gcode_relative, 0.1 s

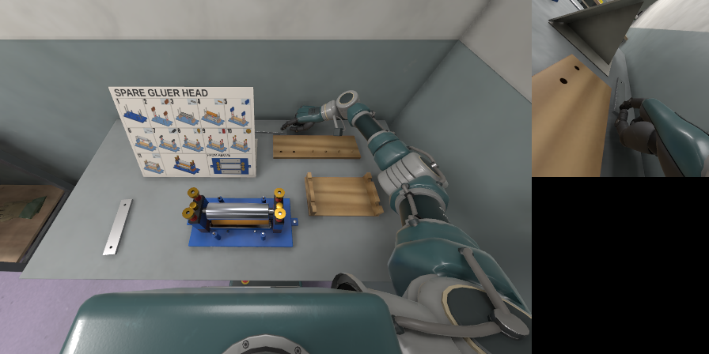R 674 -134 -1, 21 26 -94, 14 95 29, 0, tips 32 78 95, 29 110 121, 5 40 64, -10 38 59, -22 37 55. Base. Head 0 60. Camera 121 -3 553, 50 0 -86, 0 -100 0

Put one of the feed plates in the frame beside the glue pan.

G91 G1 X2.8 Y-4.0 Z-0.2 A-0.5 B-1.2 C0.6 S0.0
